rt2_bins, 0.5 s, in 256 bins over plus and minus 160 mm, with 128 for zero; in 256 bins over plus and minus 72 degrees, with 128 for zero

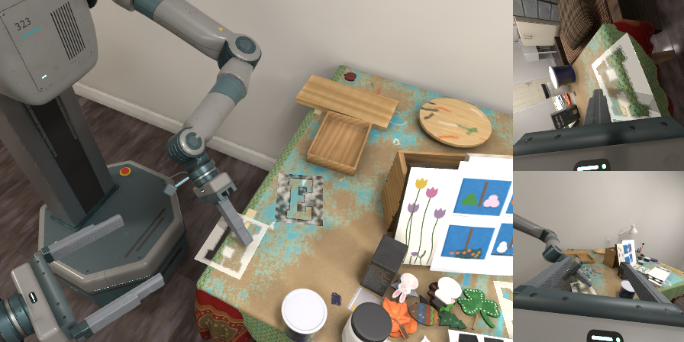R 619 -337 1023, 40 91 -7, 92 -40 1, 128. L 698 -111 782, 73 -25 -63, -60 21 -77, 0. Camera 940 -527 1607, -30 57 -77, 89 47 1

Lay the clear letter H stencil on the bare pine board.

0 128 128 128 128 128 128 0 85 126 138 125 112 143 255
